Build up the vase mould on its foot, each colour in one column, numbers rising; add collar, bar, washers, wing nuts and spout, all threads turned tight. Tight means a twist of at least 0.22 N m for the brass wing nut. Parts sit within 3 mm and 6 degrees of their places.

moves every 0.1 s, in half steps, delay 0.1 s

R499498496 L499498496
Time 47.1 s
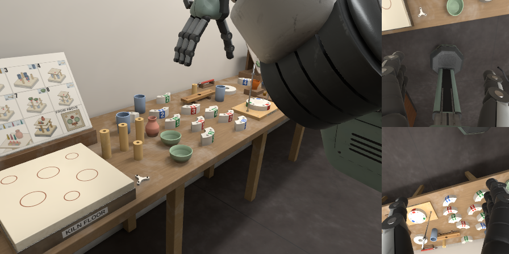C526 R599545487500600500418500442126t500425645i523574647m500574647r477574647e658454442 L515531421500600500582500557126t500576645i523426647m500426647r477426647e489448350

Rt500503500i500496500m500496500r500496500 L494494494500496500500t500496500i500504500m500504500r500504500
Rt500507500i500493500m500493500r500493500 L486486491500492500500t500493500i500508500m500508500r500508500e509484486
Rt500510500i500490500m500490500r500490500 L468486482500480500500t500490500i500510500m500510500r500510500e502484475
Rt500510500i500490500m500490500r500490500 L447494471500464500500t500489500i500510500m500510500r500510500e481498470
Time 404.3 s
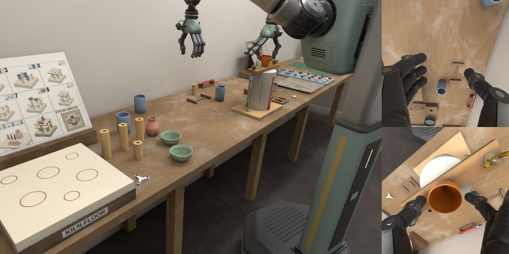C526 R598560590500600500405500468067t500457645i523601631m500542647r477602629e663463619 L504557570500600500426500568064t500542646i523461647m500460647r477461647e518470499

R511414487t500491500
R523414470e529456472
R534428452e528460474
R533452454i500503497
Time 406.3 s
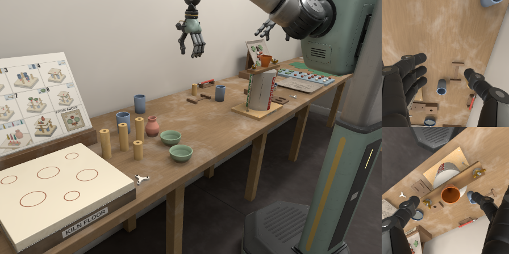C526 R606537580500600500405500469089t500446645i523601631m500552647r477602629e673451613 L504557570500600500426500568064t500542646i523461647m500460647r477461647e518471499

done
